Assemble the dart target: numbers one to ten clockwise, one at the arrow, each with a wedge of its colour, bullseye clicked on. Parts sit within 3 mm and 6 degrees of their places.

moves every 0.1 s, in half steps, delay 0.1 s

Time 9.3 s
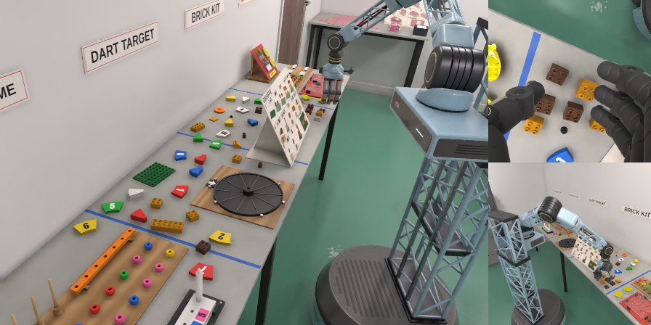C533 R618687707500600500499500400058t500458676i530539678m500539678r470539678e682542650

R474500410500478500500
R465498392500474500500e481460481
R463498381500472500500e477460482
R463498376499470498500e470460482
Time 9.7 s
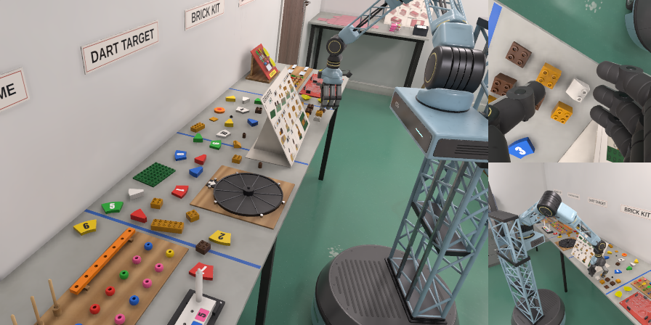C533 R612687688500600501515501401057t500459676i530539678m500539678r470539678e679534647

R463498376497470500500e463462483
R461500375497472500500e457466482
R462500377498474501500e453468483
R461500375498474501500e445470483
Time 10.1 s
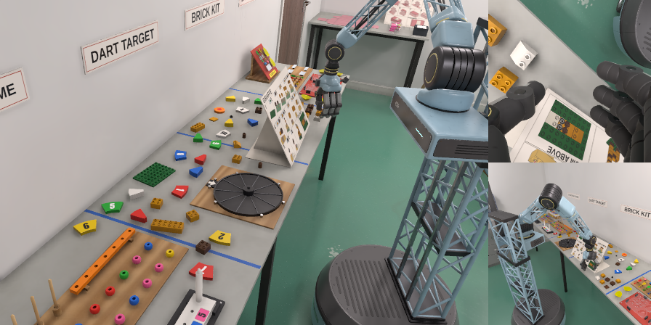C533 R604687663500600501534501406057t500459676i530539678m500539678r470539678e671526643

R462498377499474498500e440472482
R463500376499474498500e435478483
R462498377497474500500e431480481
R461498375498474501500e429484480
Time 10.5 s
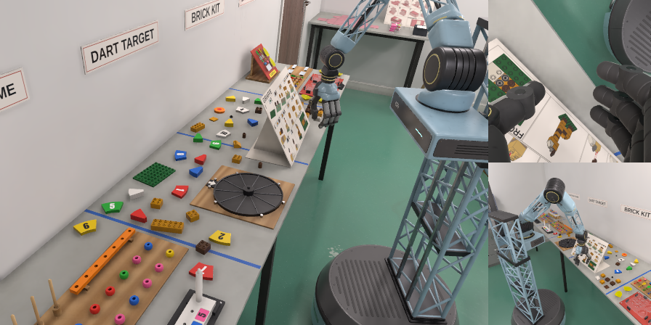C533 R596687638500600501551501414057t500459676i530539678m500539678r470539678e658520639

R461500375500474500500e424488481
R461500375499476498500
R462500377497476500500
R460498378497476500500e421504481
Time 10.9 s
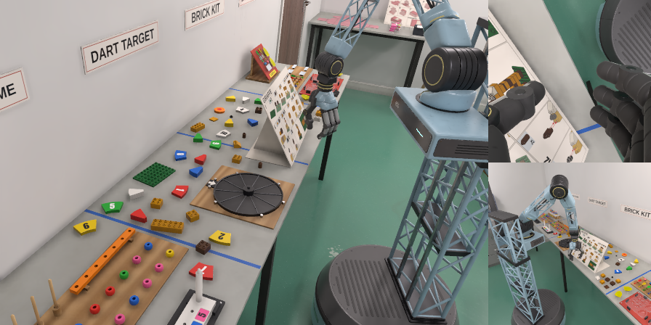C533 R588687613500600501565500424057t500459676i530539678m500539678r470539678e642517634

R462498377498474501500e421510481
R462500377500474500500e417514479
R459500376500474500500e412518475
R455500377499476498500e407522471
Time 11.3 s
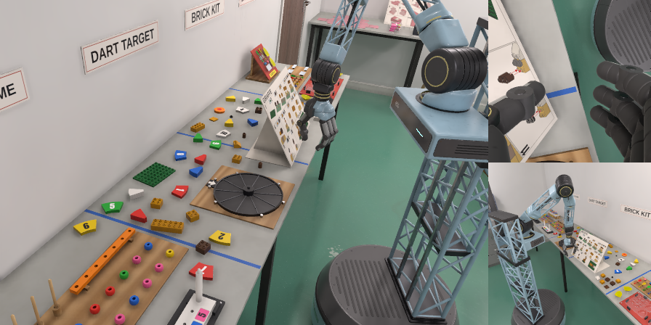C533 R580687588500600501578500437057t500459676i530539678m500539678r470539678e625518630

R450498381497476500500e405522465
R439500386497476500500e403526462
R428502394498476501500e405528458
R414502407500476500500e411532456
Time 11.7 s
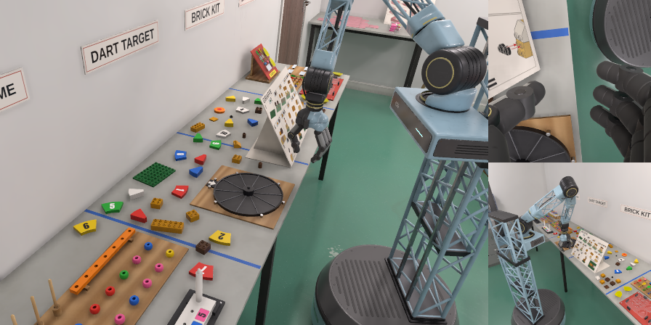C533 R569686565501600500587499451057t500459676i530539678m500539678r470539678e606522623

R402504420500478500500e419536460
R392502433497482500500e430538465
R386504442497484500500e433542470
R382504450498486501500e438546469
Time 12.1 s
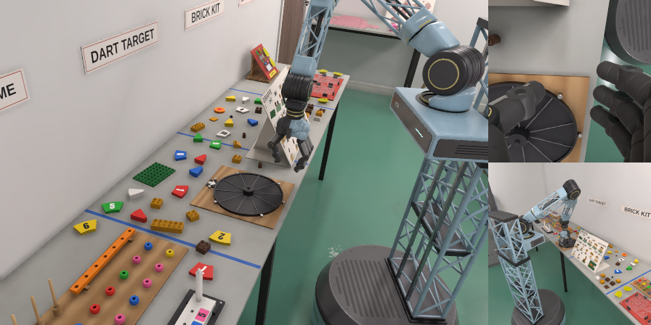C533 R548687549501600500593499464057t500459676i530539678m500539678r470539678e589530614

R381506456501490502500e440550472
R379506460500494503500e444552471
R378506463498496501500e446552470
R376506467498496501500e448554469
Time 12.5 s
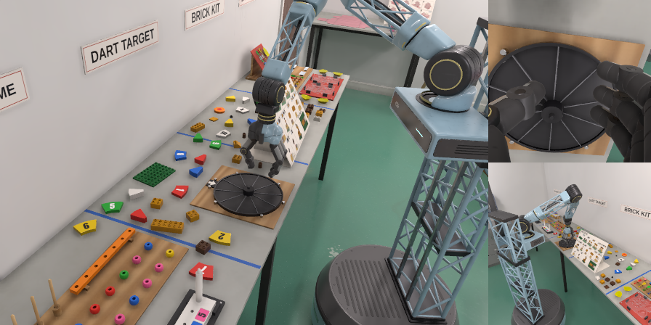C533 R524688540502600500596498471057t500459676i530539678m500539678r470539678e576540608

R378506468e447552462
R377506471501498502500e448554459
R377506471e450554455
R377506471500498503500e450560452
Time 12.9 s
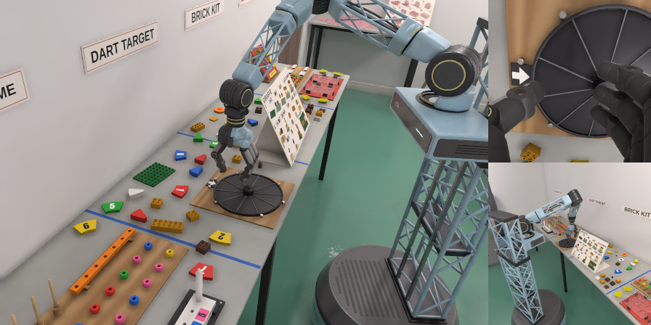C533 R499689534502600500596498473057t500459676i530539678m500539678r470539678e565551601

R377506471e451560447
R376506472500498503500e451562439
R377508471e450566432
R387512474502498503500e455562429
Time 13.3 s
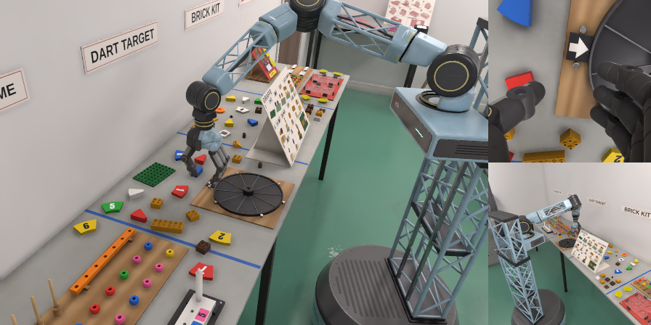C533 R474691528503600499597497474057t500459676i530539678m500539678r470539678e555564590

R402512478e463556433
R432514485
R464516492
R487512499
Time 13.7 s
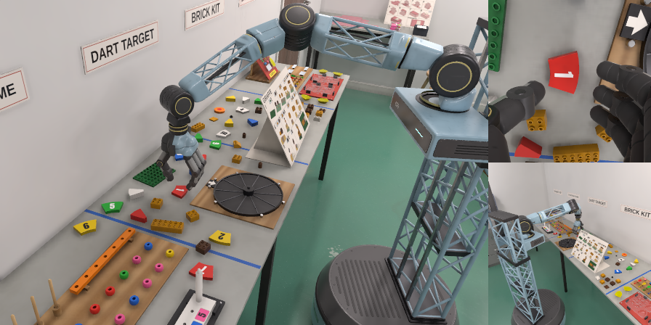C533 R456694524502600500597498475057t500459676i530539678m500539678r470539678e547577577

hold
hold
hold
hold
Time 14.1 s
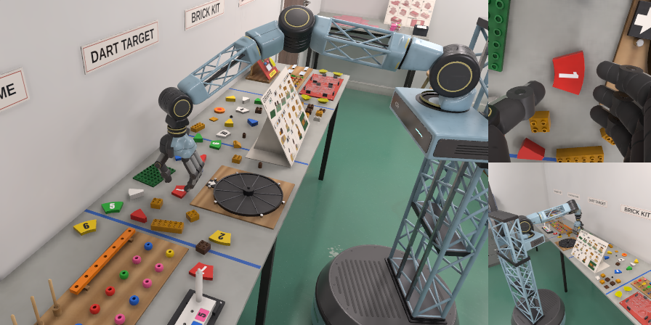C533 R456695524501600500597499475057t500459676i530539678m500539678r470539678e546578576

R502508503
R504520505
R504534505
R501540502
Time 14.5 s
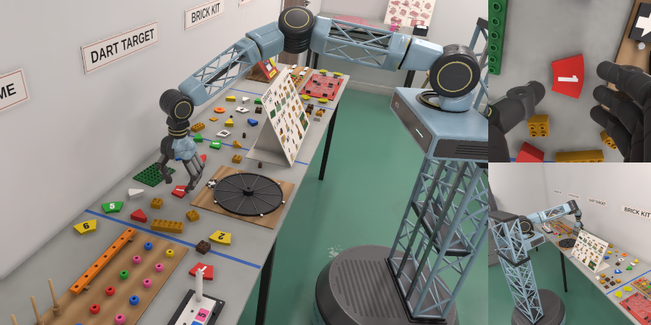C533 R456697525501600500597499475057t500459676i530539678m500539678r470539678e546579576

R501536502
R501524502
R500510503
hold
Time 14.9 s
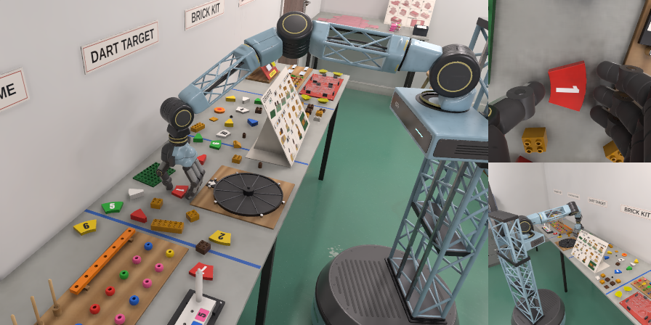C533 R456703525501600500597499475057t500459676i530539678m500539678r470539678e546583575

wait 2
R500500500
R499504498
R499508498499500498500
R502510499
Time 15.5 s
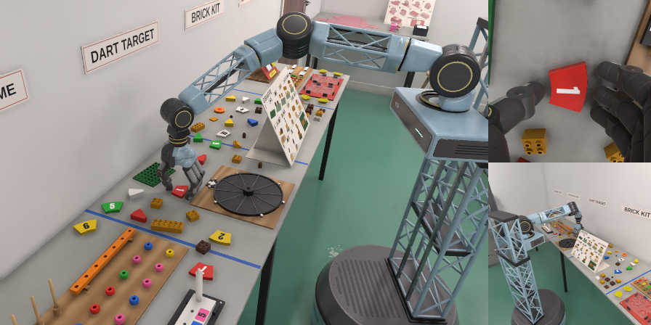C533 R456704525501600500597499475057t500459676i530539678m500539678r470539678e545583575

R500500500500500500500
R502500499
hold
hold
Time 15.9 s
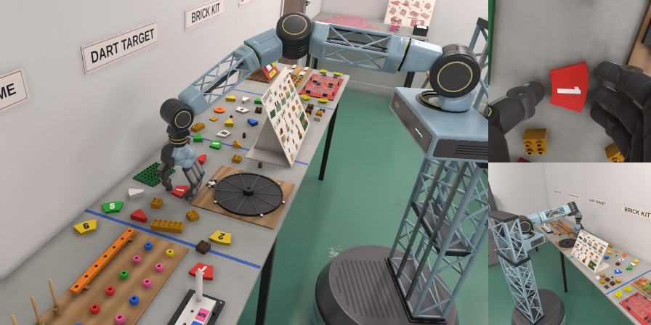C533 R456704525501600500597499475057t500459676i530539678m500539678r470539678e545583575

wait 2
R503500500
Rt500501500i500499500m500499500r500499500
Rt500505500i500495500m500495500r500495500
Rt500508500i500492500m500492500r500492500
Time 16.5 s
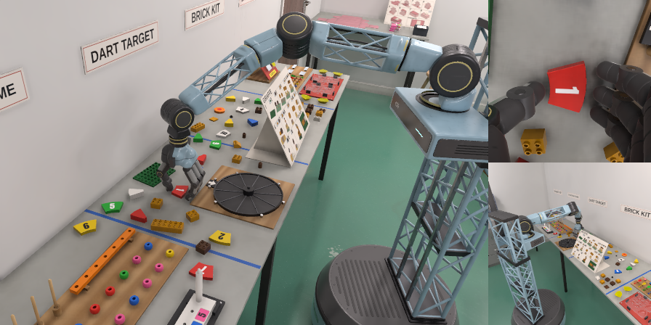C533 R456704525501600500597499475056t500459676i530538678m500538678r470538678e545583575

Rt500511500i500489500m500489500r500489500
R500502500499500498500t500501500i500500501m500500501r500500501
Rt500504499i500499500m500499500r500499500
Rt500504499i500499499m500498499r500499499
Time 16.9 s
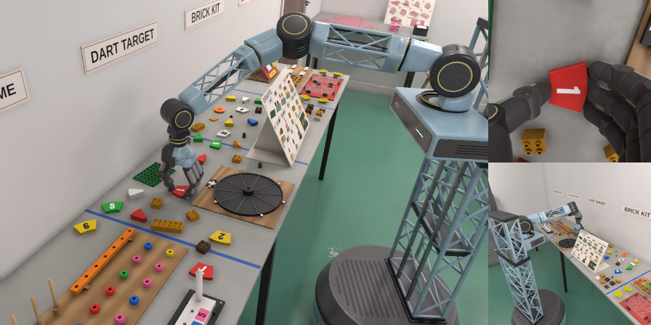C533 R456704525501600499597499475043t500466676i530531678m500532678r470531678e545583575

Rt500505499i500497499m500496499r500497499
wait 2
Ri500499500r500499500
hold
R501494502
R501484502
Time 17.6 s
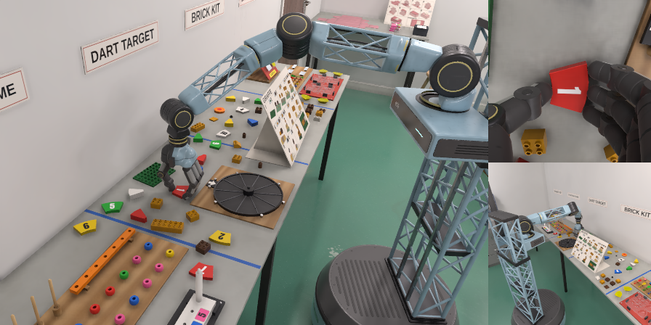C533 R456704525501600499597498475040t500467675i530529677m500531678r470529677e545583575

R500464500500502500500i500499500
R502444499500506500500
R508436501500520500500m500496499
R519444506499544498500e514450519
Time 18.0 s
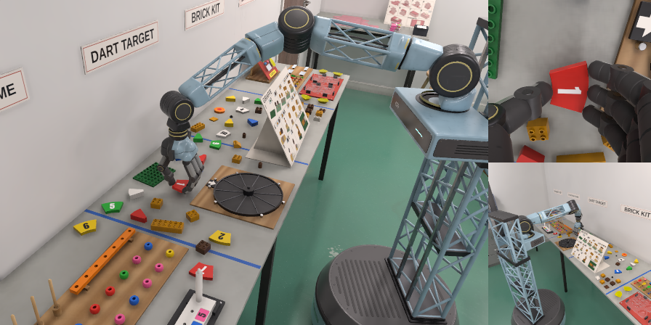C533 R456696525501600499596499472040t500468675i530529678m500531678r470528677e546579576

R525458507499562498500e514454519
R528476507499572498500e513456515
R528490507500572497500e511462509
R530498508500572497500e510466507
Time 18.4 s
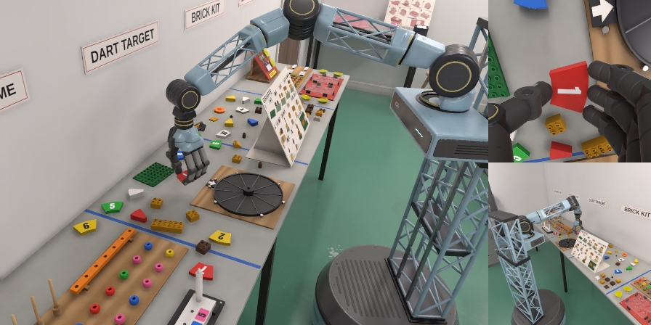C533 R461689526501600498575498434040t500468675i530529678m500531678r470528677e549568579

R529498506500572500500e511462505
R529500506500572500500e511462502
R529498506499572498500e510464500
R528500507499572498500e510462497
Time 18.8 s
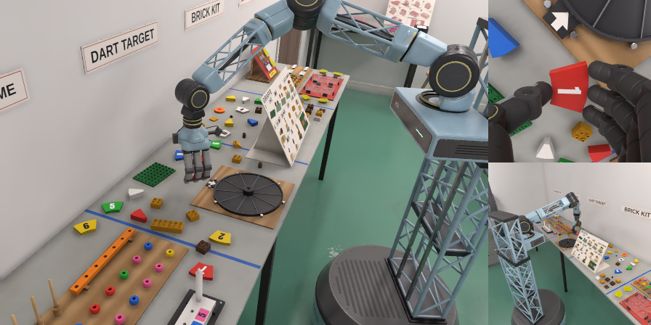C533 R467689527500600498534498406040t500468675i530529678m500531678r470528677e551561580

R529500509499572498500e510460493
R529500506500572497500e510462490
R529498506500572497500e509462489
R529498506500572500500e511460487
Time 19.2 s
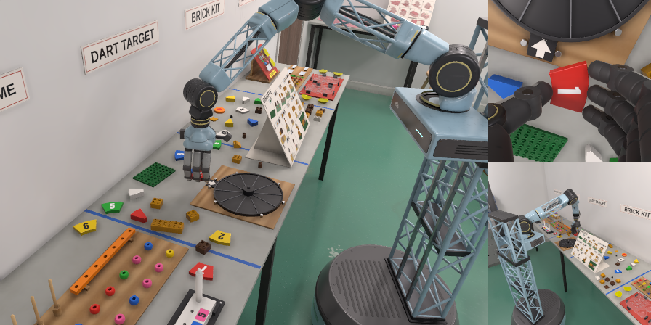C533 R473689529500600497483497401040t500468675i530529678m500531678r470528677e553553579

R530500508500572500500e511460485
R529500506500572500500e509460479
R529500506500572497500e508460474
R529498506500572497500e507462472
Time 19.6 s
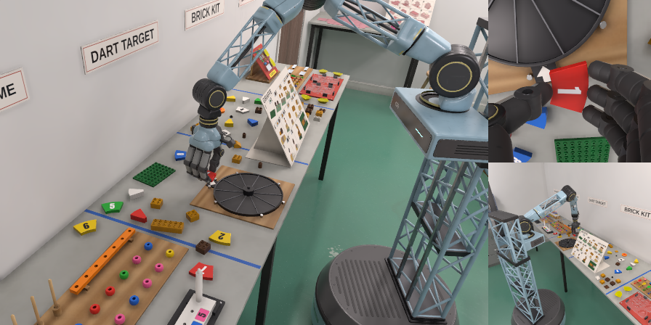C533 R479689530498600498437497422040t500468675i530529678m500531678r470528677e555545576

R530500508502572499500e509462471
R530500508500572500500
R529500506500572500500
R529500506500572500500
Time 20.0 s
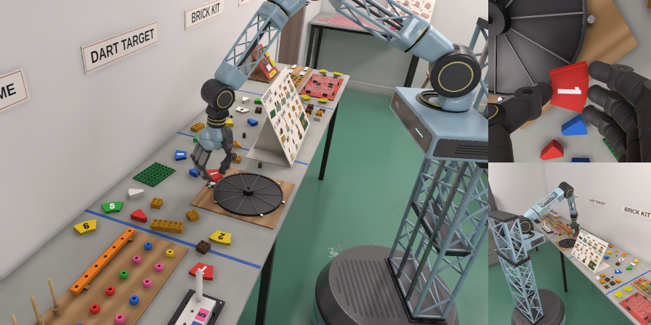C533 R485689531497600499407497463040t500468675i530529678m500531678r470528677e557537570

R529500506502572499500
R529504506502572499500
R526512505502568499500
R524524505502560499500e495496466
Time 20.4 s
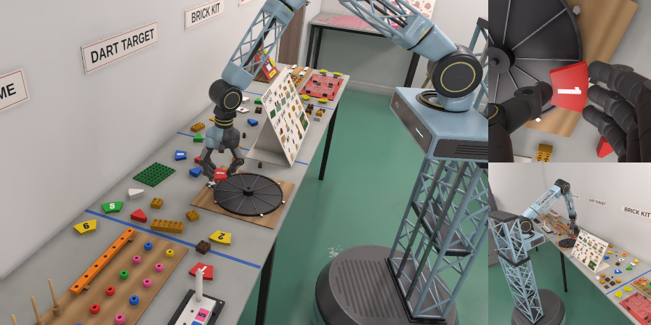C533 R491689533497600501401497513040t500468675i530529678m500531678r470528677e558530561

R516530505500542500500e492508479
R508530501500520500500e491514487
R503520500
R500508497
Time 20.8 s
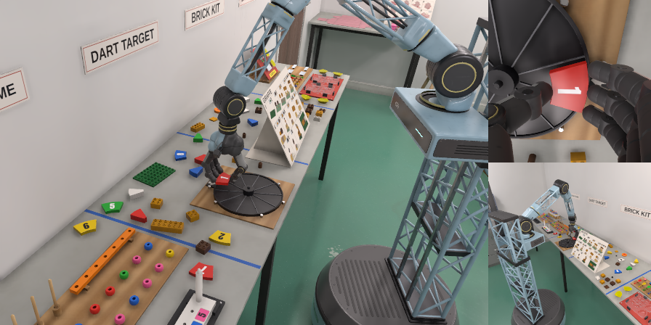C533 R493695533498600501407497537040t500468675i530529678m500531678r470528677e557531556

R500502500500500500500
hold
hold
R500500503500500503500
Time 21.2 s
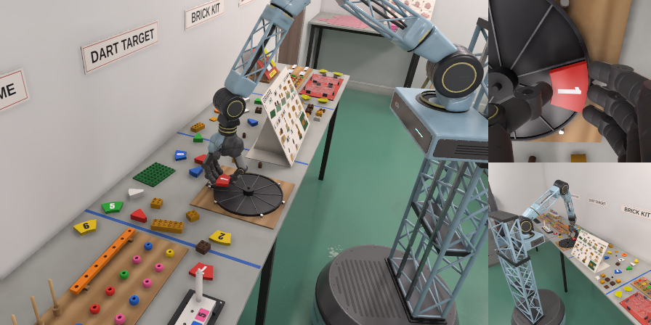C533 R493696533498600501407497537040t500468675i530529678m500531678r470528677e556531555

R500504507500500507500
R502506509502502509500
R501508504
R500510500
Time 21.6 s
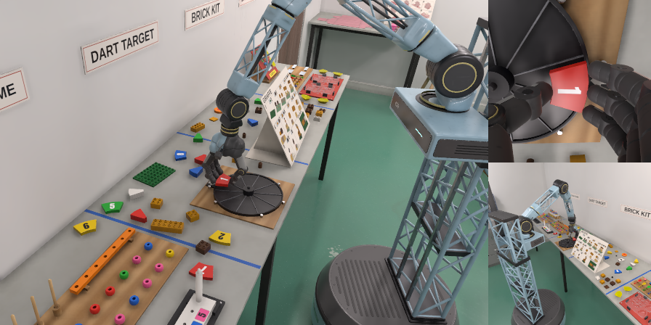C533 R493697534494600502408493538040t500468675i530529678m500531678r470528677e557530554

R500512500
R500512500
R500512500
R501510502
